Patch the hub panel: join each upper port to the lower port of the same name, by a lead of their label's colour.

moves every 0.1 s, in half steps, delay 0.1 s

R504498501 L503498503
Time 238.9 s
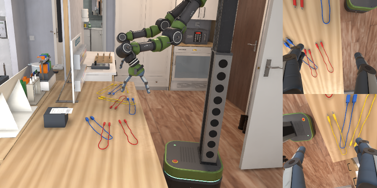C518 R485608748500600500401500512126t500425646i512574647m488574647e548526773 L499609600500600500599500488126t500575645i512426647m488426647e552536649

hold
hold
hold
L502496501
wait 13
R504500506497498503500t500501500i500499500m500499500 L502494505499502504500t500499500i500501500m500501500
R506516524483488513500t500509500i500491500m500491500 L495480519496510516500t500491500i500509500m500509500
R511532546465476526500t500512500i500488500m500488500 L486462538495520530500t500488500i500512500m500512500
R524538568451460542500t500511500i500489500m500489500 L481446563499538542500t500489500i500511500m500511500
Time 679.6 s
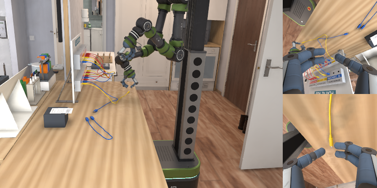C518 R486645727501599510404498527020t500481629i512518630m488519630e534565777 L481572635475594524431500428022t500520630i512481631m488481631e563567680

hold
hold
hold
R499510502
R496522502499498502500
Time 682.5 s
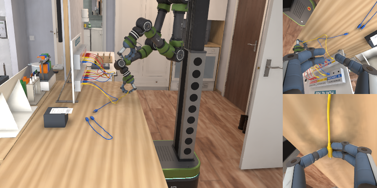C518 R484655727500600510403498526007t500488629i512511631m488512631e529563774 L481572635475594524431500428022t500520630i512481631m488481631e562567680

Rt500502499i500498499m500498498
Rt500504498i500496498m500497497
hold
R502494504
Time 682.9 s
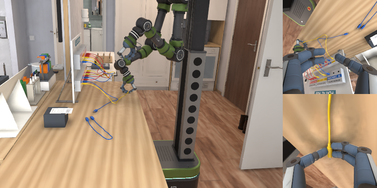C518 R484656727500600510403498526006t500488628i512511630m488511630e529563774 L481572635475594524431500428022t500520630i512481631m488481631e562567680

R502486504i500497499
R502474504
R502468501
R502464501
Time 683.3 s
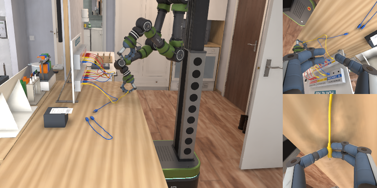C518 R484653727500600510403498526006t500488628i512511630m488511630e531564775 L481572635475594524431500428022t500520630i512481631m488481631e562567680

R503464502
R502466501
R502470501
R499476502
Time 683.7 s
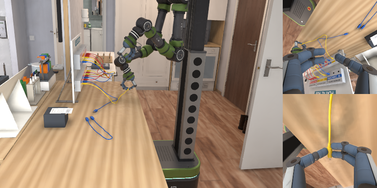C518 R484648727500600510403497526006t500488628i512511630m488511630e532565776 L481572635475594524431500428022t500520630i512481631m488481631e562567680

R501484503
hold
R502496501
hold
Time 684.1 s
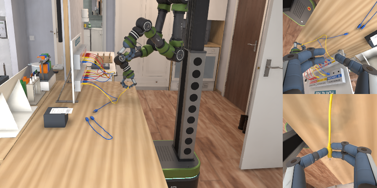C518 R484646727500600510403498526006t500488628i512511630m488511630e533565777 L481572635475594524431500428022t500520630i512481631m488481631e562567680

R502498501
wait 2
R500472500495498508500t500506497i500495497m500496498
R498442499487494516500t500508496i500493497m500495498
R496412499479486529500m500494497
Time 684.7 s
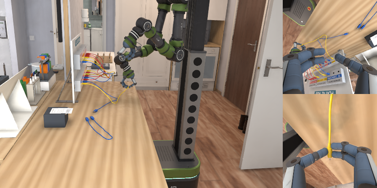C518 R484645727499600509403497526006t500488628i512511630m488511630e533565777 L481572635475594524431500428022t500520630i512481631m488481631e563567680

R492390502473478542500
R486380503469466551500
R478378505470456557500i500493496
R468386505479446558500
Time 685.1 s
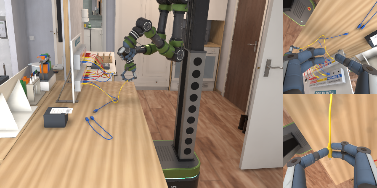C518 R482629727480598495403481517004t500489628i512510630m488511630e544567785 L481572635475594524431500428022t500520630i512481631m488481631e563567680

R462396507489438557500
R459410504500434555500
R458422506507430552500
R458434506516428549500
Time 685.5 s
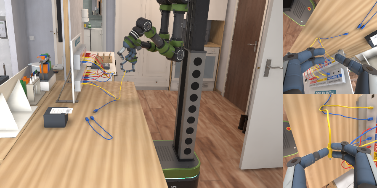C518 R475612727456586476413452490004t500489628i512510630m488511630e552567791 L481572635475594524431500428022t500520630i512481631m488481631e562567680

R455444507523428546500
R453450506530428541500
R451454506537430538500
R449456505543430533500
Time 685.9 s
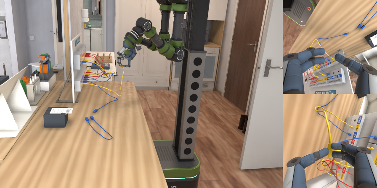C518 R468602727447577464438436454004t500489628i512510630m488511630e553567792 L481572635475594524431500428022t500520630i512481631m488481631e562567680

R445458505548432529500
R439460506552434522500
R432462506556434517500
R419462507559436508500
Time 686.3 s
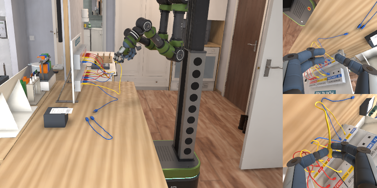C518 R457595728449577463477446419004t500489628i512510630m488511630e545567785 L481572635475594524431500428022t500520630i512481631m488481631e562567680

R405462507560440499500
R389468506558446488500
R377474506555454478500
R371484504547464468500
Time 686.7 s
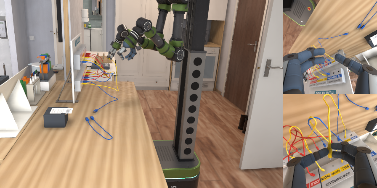C518 R444591729458587473504472404004t500489628i512510630m488511630e533565777 L481572635475594523431500428022t500520630i512481631m488481631e562567680

R372492503541472460500
R384500503533484457500
R399506501527492458500
R423510500519500467500
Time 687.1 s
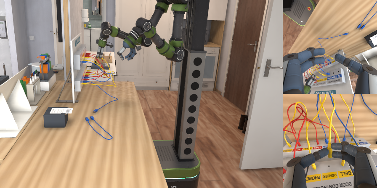C518 R424590729480597489518493402004t500489628i512510630m488511630e509554763 L481572635475594524431500428022t500520630i512481631m488481631e563567680

R442510501514504475500
R466508502507504485500
R480504501
hold
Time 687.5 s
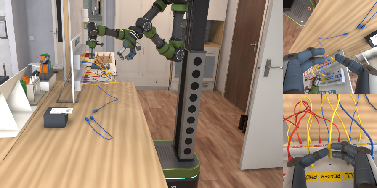C518 R413592729496600499517499401004t500489628i512510630m488511630e493540756 L481572635475594524431500428022t500520630i512481631m488481631e563567681

R498500503
R501500503500500500500
hold
R501498503
hold
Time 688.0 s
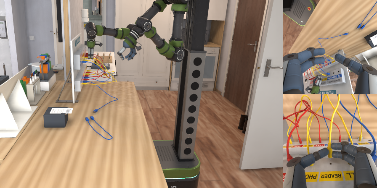C518 R412592729497600499516500401004t500489628i512510630m488511630e491538756 L481572635475594524431500428022t500520630i512481631m488481631e563567681

hold
R496498502t500508496i500491495m500493497
R490496501t500511493i500489493m500490495
R484496499
R484496499499502502500t500512493i500489493
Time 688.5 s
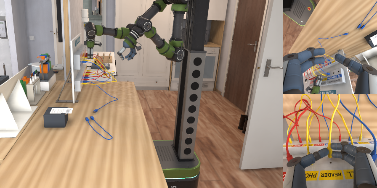C518 R411592729497600499516499401004t500489627i512510630m488510630e491538755 L481572635475594524431500428022t500520630i512481631m488481631e563567681

R487500498
R490502501i500488493
R493504500
R494504501
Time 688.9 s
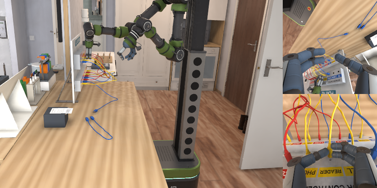C518 R408592728497600499515499401003t500490627i512510630m488510630e488535755 L481572635475594524431500428022t500520630i512481631m488481631e563567681

hold
R496502502
hold
R496498502
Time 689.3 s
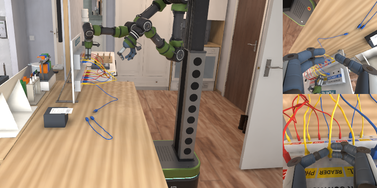C518 R407593728497600499515499401003t500490627i512510630m488510630e487534754 L481572635475594524431500428022t500520630i512481631m488481631e563567681

R494496501
R494496501
R494496501
hold
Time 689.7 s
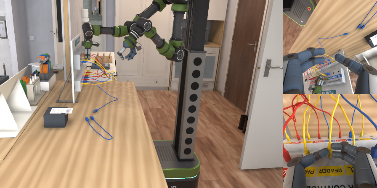C518 R406593728497600499515499401003t500490627i512510630m488510630e486533754 L481572635475594524431500428022t500520630i512481631m488481631e563567681

hold
hold
R489498502t500513492i500486491m500488493
R480498501t500519486i500482487m500483489
R476498501t500519485i500481486
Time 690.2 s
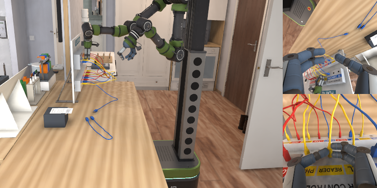C518 R406593728497600499515499401003t500490627i512510630m488510630e486532754 L481572635475594524431500428022t500520630i512481631m488481631e563567680

R476498501i500480486m500482488
Rt500517488
hold
R492496502t500518486i500481488
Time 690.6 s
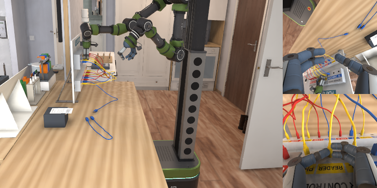C518 R404593728497600499515499401002t500491626i512510630m488510630e483528753 L481572635475594524431500428022t500520630i512481631m488481631e563567680

R498496503
hold
hold
hold
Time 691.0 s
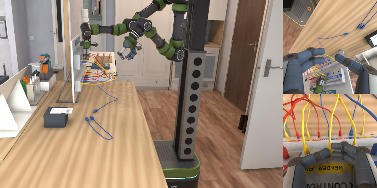C518 R404593728497600499516499401002t500491626i512510630m488510630e484529753 L481572635475594524431500428022t500520630i512481631m488481631e562567680

hold
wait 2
Rt500514490i500485491m500486491
Rt500505497i500495498m500495498
Rt500499500i500501500m500501500
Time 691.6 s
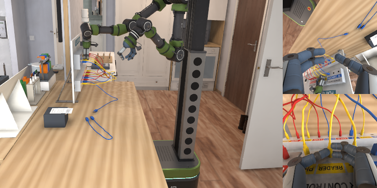C518 R404593728497600499516499401002t500491626i512510631m488510630e484529753 L481572635475594524431500428022t500520630i512481631m488481631e563567680

R498496503t500498500i500502500m500502500
Rt500497500i500503499m500503499
Rt500496500i500503499m500504499
Rt500492502i500507499m500507500
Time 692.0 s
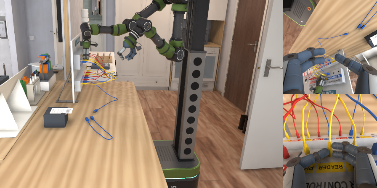C518 R403593728497600499515499401006t500489626i512513631m488512631e484529753 L481572635475594524431500428022t500520630i512481631m488481631e563567680

Ri500507500m500508501
Rt500495503i500504500m500507501
Ri500501500m500506501
R504494501i500499500
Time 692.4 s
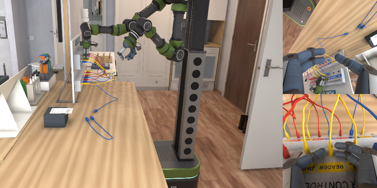C518 R403593728497600499515499401021t500481629i512520631m488519630e484529753 L481572635475594524431500428022t500520630i512481631m488481631e563567681

R519478503
R538462508m500501500
R554454516497496508500m500499500
R564454523494492517500m500497500
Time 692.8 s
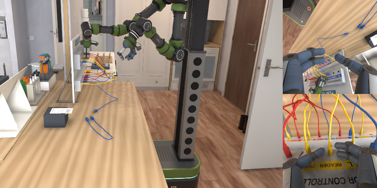C518 R405590728496600499515499401023t500481629i512519630m488522631e486532754 L481572635475594524431500428022t500520630i512481631m488481631e563567681

R576458533492486523500m500497500
R588462548494480524500
R599466576499476516500
R604468601503472509500m500499500
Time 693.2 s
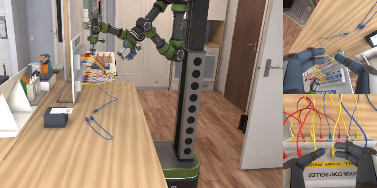C518 R416584732486599495522498402021t500481629i512519630m488519631e500547761 L481572635475594524431500428022t500520630i512481631m488481631e563567681

R599472624507472500500
R591476638506472494500
R582480649503468495500
R577482653497462501500
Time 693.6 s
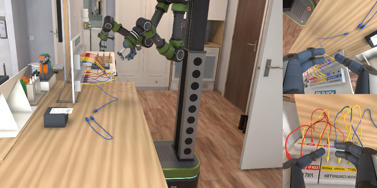C518 R431579749484599494536500407021t500481629i512519630m488519631e516559772 L481572635475594524431500428022t500520630i512481631m488481631e563567680

R573482655495456508500
R573482655491452513500
R571482656490450515500
R570482653490452515500
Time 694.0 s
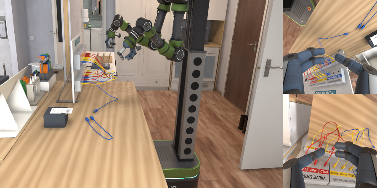C518 R442576774484598488556499417021t500481629i512519630m488518631e533565785 L481572635475594524431500428022t500520630i512481631m488481631e563567680

R568482652490456515500
R566484648490460512500
R559484634492468509500
R552486618495474508500
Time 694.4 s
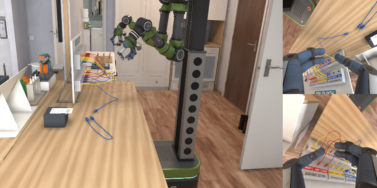C518 R453574798481595477575499434021t500481629i512519630m488518631e548567790 L481572635475594524431500428022t500520630i512481631m488481631e562567680

R543490595497484505500
R536492573498490503500
R523494546
R512496525
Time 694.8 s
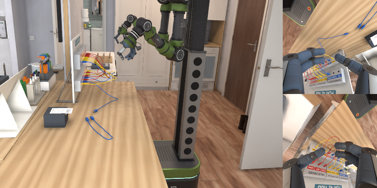C518 R460572815481594471583499444021t500481629i512519630m488518631e550567790 L481572635475594524431500428022t500520630i512481631m488481631e562567680

hold
hold
hold
hold
hold
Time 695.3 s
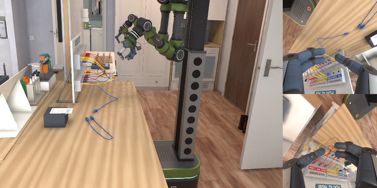C518 R461572817481594471583499444021t500481629i512519630m488518631e550567790 L481572635475594523431500428022t500520630i512481631m488481631e562567680

hold
R504498498
hold
hold
R501500498
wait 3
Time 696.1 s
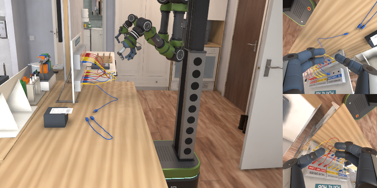C518 R461572817481594471583499444021t500481629i512519630m488518631e550567790 L481572635475594523431500428022t500520630i512481631m488481631e562567680

B500501500
B500508501
B500521502
B500535502
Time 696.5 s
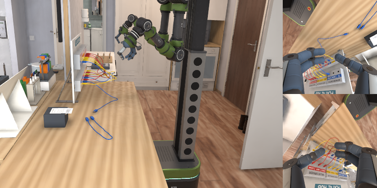C518 R461572815481594471583499444021t500481629i512519630m488518631e550567789 L481572634475594523431499427022t500520630i512481631m488481631e563567679

B499546503
B499553504
B499554504
B500549503
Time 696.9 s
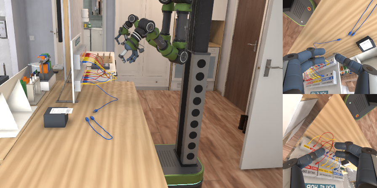C518 R463571788482594471584500445021t500481629i512519630m488518631e552567764 L485572607475594523432500427022t500520630i512481631m488481631e566567654

B500540502
B500528502
B499513501
hold
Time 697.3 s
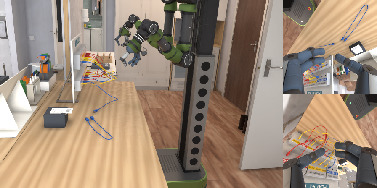C518 R464571775482594471584500446021t500481629i512519630m488518631e553567752 L488572594474594523432500426022t500520630i512481631m488481631e568567642

hold
hold
hold
hold
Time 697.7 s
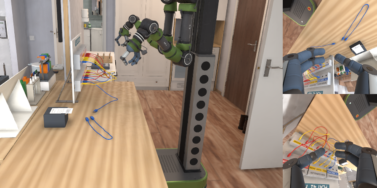C518 R464572778482594471584499446021t500481629i512519630m488518631e554567751 L488572596475594523432500426022t500520630i512481631m488481631e568567642

hold
hold
hold
hold
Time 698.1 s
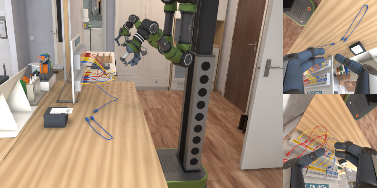C518 R464572776482594471584500446021t500481629i512519630m488518631e554567751 L488572594475594523432500426022t500520630i512481631m488481631e568567642

R502502504 L502500504
R502512501e500512500 L502512501e500512500
R501528498e500530500 L501530498e500530500
R502548497e501546498 L501548498e502546501
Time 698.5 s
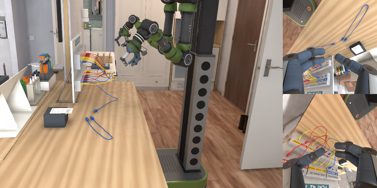C518 R464574777482594471584499446021t500481629i512519630m488518631e554569751 L488574595475594523432500426022t500520630i512481631m488481631e569569642

R503558499e504554498 L503560499e503554502
R502562501e504556498 L502560501e503556502
R503552502e499556502 L503552502e500556500
R502536501e493546503 L503536499e495546497
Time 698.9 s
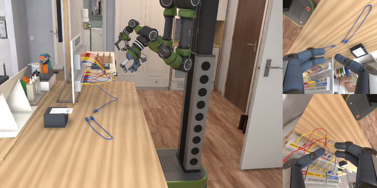C518 R464582776482594471584499446021t500481629i512519630m488518631e554575751 L487582595475594523432500426022t500520630i512481631m488481631e569575642

L503518499
hold
hold
hold
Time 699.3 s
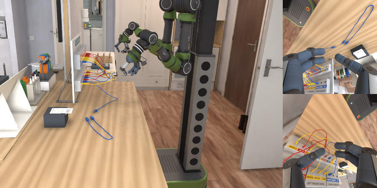C518 R464585776482594471584500446021t500481629i512519630m488518631e554581751 L488586595475594523432500426022t500520630i512481631m488481631e568581642

L490520508
L474544514500502500500
L455570520498504499500
L441588523497506498500
L426602520496510495500
